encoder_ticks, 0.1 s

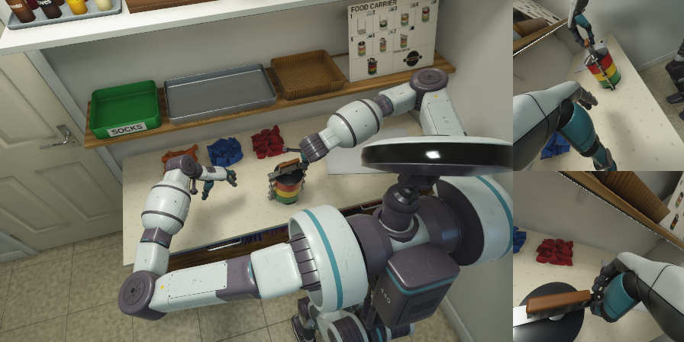R joints 107 26 -106 127 56 -103 133, 535 -3 1020, -1 0 -100, 86 -52 -1, 19, tips 22 37 153, 34 76 154, 9 78 155. L joints 30 68 -20 108 98 -71 -56, 542 387 950, 0 1 -100, -25 97 1, 119, tips 21 14 152, 30 -130 154, 6 -130 154. Torso joints 529. Base. Camera -160 389 2036, 56 -14 -81, -27 -96 -2
3270,2341,843,3495,2683,880,3565,19,22,37,153,34,76,154,9,78,155,2394,2823,1818,3273,3166,1245,1410,119,21,14,152,30,-130,154,6,-130,154,529,0,0,2048

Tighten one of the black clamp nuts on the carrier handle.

3307,2305,811,3468,2765,870,3685,4,24,62,145,32,66,150,9,66,149,2394,2824,1819,3275,3167,1246,1411,119,21,13,152,30,-130,154,6,-130,154,529,0,0,2048
